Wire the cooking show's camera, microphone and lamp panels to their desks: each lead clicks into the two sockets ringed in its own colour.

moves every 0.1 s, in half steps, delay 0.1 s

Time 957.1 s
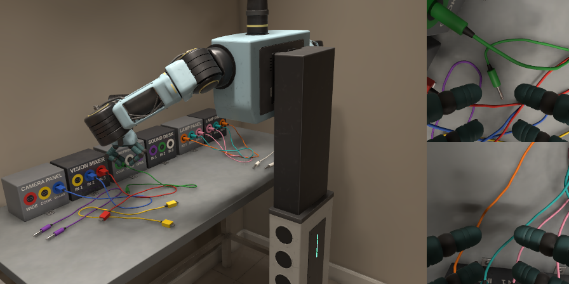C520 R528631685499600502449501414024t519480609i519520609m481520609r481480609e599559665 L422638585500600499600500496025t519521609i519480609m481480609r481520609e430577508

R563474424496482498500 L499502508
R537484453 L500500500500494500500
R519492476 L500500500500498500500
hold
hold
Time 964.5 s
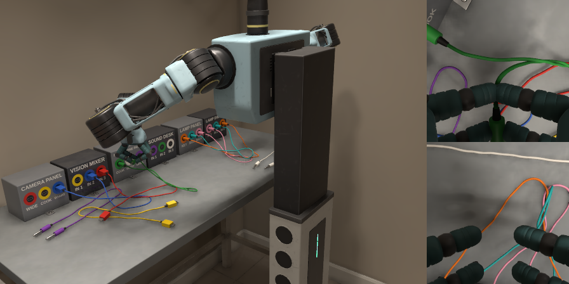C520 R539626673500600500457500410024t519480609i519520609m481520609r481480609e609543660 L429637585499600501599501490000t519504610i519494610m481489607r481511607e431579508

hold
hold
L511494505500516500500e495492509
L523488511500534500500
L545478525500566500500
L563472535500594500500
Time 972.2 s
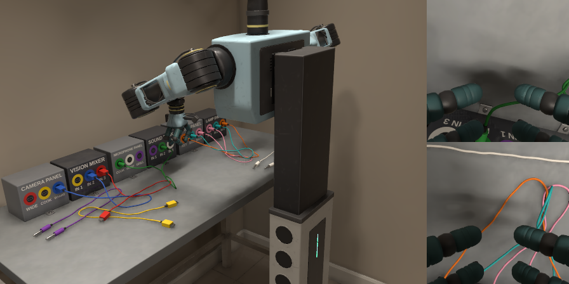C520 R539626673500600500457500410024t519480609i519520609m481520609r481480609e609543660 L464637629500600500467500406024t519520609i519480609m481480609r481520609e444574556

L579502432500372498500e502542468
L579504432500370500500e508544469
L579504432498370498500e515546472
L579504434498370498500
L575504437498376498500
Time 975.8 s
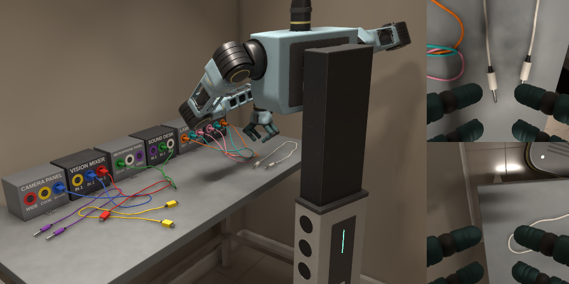C520 R608626681500600500431500427024t519480609i519520609m481520609r481480609e671543647 L543638632500600500582499442024t519520609i519480609m481480609r481520609e484594585

L495532505500490500500
L491560511500482500500
L491582513502478500500
L493594513502480502500
L497596506502486502500
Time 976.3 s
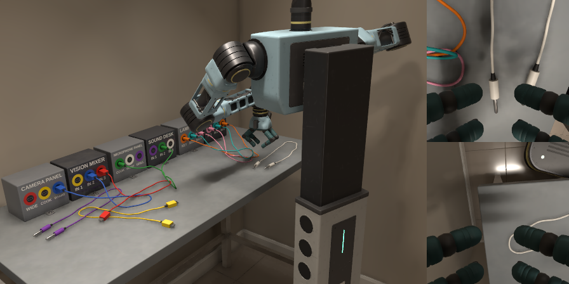C520 R608626681500600500431500427024t519480609i519520609m481520609r481480609e671543647 L543646634500600499586499449024t519520609i519480609m481480609r481520609e485596584

L498584502
L498568498t500495500i500505500m500505500r500495500
L500546498
L500528496t500495500i500505500m500505500r500495500
Lt500495500i500505500m500505500r500495500
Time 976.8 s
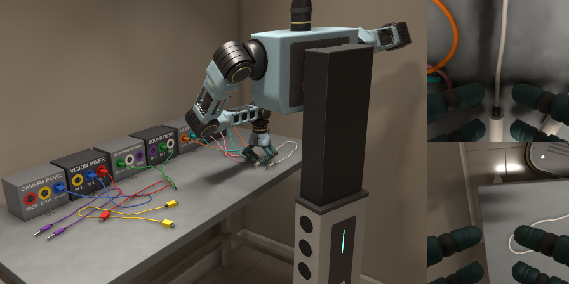C520 R608626681500600500431500427024t519480609i519520609m481520609r481480609e671543647 L542662635499600500589500454018t519517609i519483609m481483609r481517609e489599581

Lt500495500i500505500m500505500r500495500
Lt500495500i500505500m500505500r500495500
Lt500495500i500505500m500499500r500501500
Lt500495500i500505500m500499500r500501500
Lt500495500i500505500
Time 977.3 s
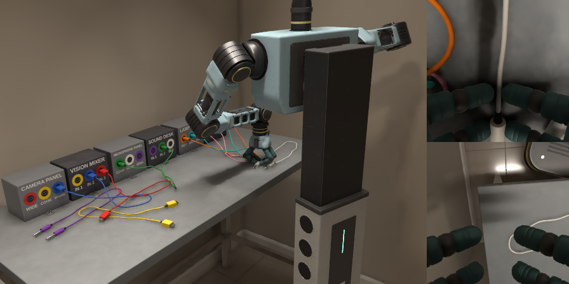C520 R608626681500600500431500427024t519480609i519520609m481520609r481480609e671543647 L542663635499600500589501454004t519510609i519490609m481487609r481513609e489600581

Lt500495500i500505500
Lt500495500i500505500
Lt500497497i500505496m500506497r500494497
L498504498t500490491i500515487m500516488r500484488
Lt500485484i500522476m500523478r500477478
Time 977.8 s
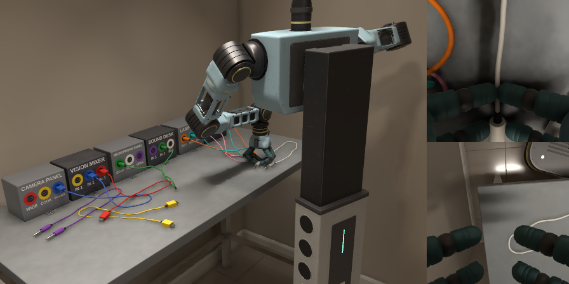C520 R608626681500600500431500427024t519480609i519520609m481520609r481480609e671543647 L542663635500600501589500454000t519506610i519492610m481486609r481514609e489600581

Lt500484484i500523475m500523477r500477477
Lt500486486i500521477r500478479
hold
L500496498
L500488498e495492507
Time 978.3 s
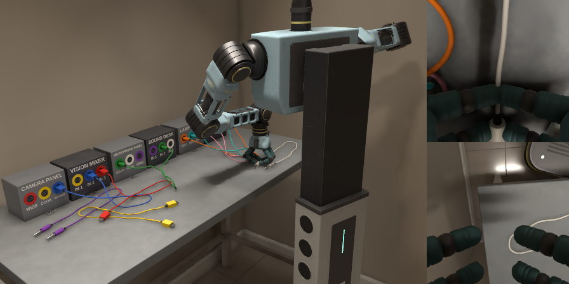C520 R608626681500600500431500427024t519480609i519520609m481520609r481480609e671543647 L542664635499600500589500454000t519505607i519495607m481489608r481511607e489600581

L498468498
L498444496502504500500
L494414497506512501500
L487386495513524505500
L479360496521536508500e450458516
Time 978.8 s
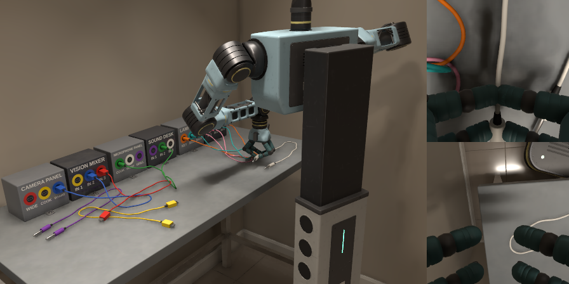C520 R608626681500600500431500427024t519480609i519520609m481520609r481480609e671543647 L542654635499600502587502451000t519505607i519495607m481489608r481511607e486598582

L473340495529548509500e440446517
L469326496533554508500e433436514
L467320494537558508500e432430508
L459326495535562506500
L447340494529566509500
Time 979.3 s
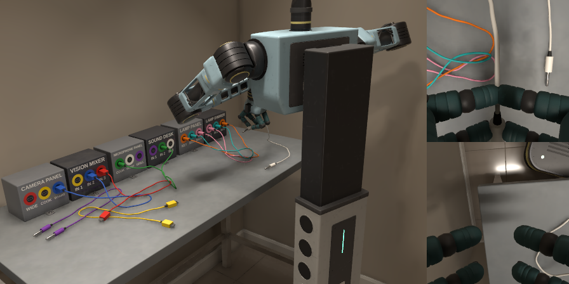C520 R608626681500600500431499427024t519480609i519520609m481520609r481480609e671543647 L536621636499597524566519427000t519505607i519495607m481489608r481511607e474587584

L425370497520576516500
L397406498510586529500
L373446501505594542500
L353478501502600550500
L351512502499596546500
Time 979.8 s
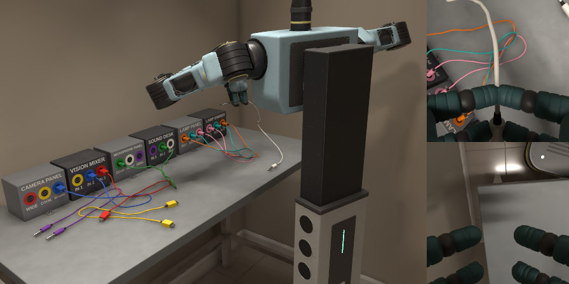C520 R608626681500600500431499427024t519480609i519520609m481520609r481480609e671543647 L518600636501594535513534407000t519505607i519495607m481489608r481511607e459573577

L357544501492586537500
L371578501485572524500
L386608504473556513500
L396628504464546506500
L402638504460540503500
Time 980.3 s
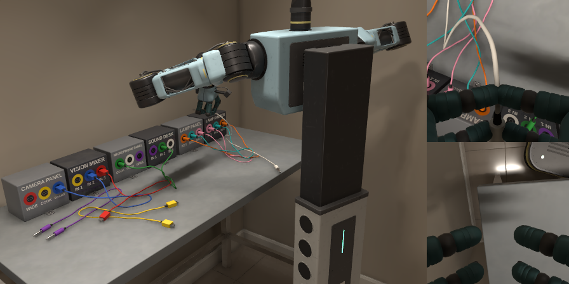C520 R608626681500600500431500427024t519480609i519520609m481520609r481480609e671543647 L491613637499597526457523413000t519505607i519495607m481489608r481511607e450567559

L408636507462536503500
L415628510466532504500
L425614517474524505500e522522546
L436596524484516504500
L451572526
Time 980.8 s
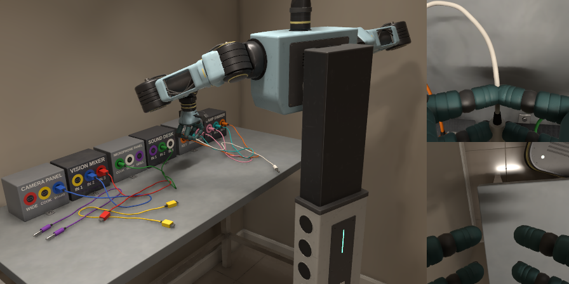C520 R608626681500600500431500427024t519480609i519520609m481520609r481480609e671543647 L473639639501600502438502422000t519505607i519495607m481489608r481511607e453572563

L464548522
L480530515
hold
L498506502500500502500
hold
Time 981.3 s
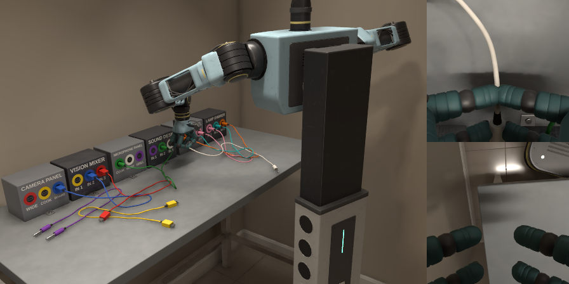C520 R608626681500600500431500427024t519480609i519520609m481520609r481480609e671543647 L467647642501600500436500423000t519505607i519495607m481489608r481511607e456574569

hold
L500498498
L500498498502500502500
L498500498
L494504501504500503500
L489506505504502503500
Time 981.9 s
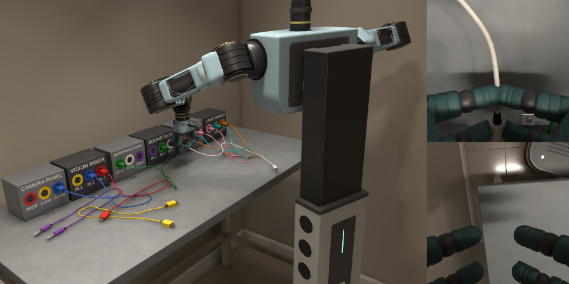C520 R608626681500600500431500427024t519480609i519520609m481520609r481480609e671543647 L467647643499600500436500423000t519505607i519495607m481489608r481511607e456574569

L481504512504502503500
L476502517
L474500521502500502500
L474500521
L474498521
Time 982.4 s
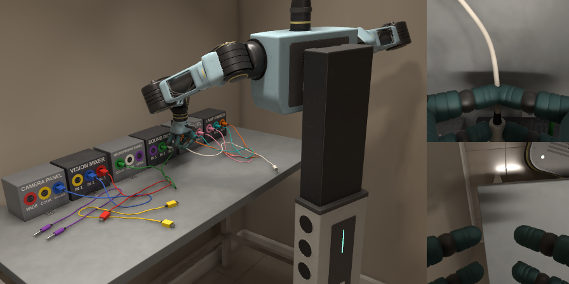C520 R608626681500600500431500427024t519480609i519520609m481520609r481480609e671543647 L463648645498600502435500424000t519505607i519495607m481489608r481511607e456574570

L470498522
L470500522
L470500522
L468500522
L478502517
